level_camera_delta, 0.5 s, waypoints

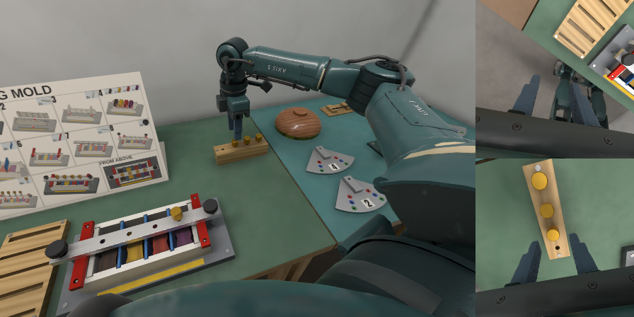R -9 362 495, 1 100 -1, 33 -2 -94, 42. L -422 228 4, 0 100 0, 75 0 66, 42. Base. Camera 470, 0 69 72, 100 0 0

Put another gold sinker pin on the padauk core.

R499545502501501500500 L500500500 B500500500
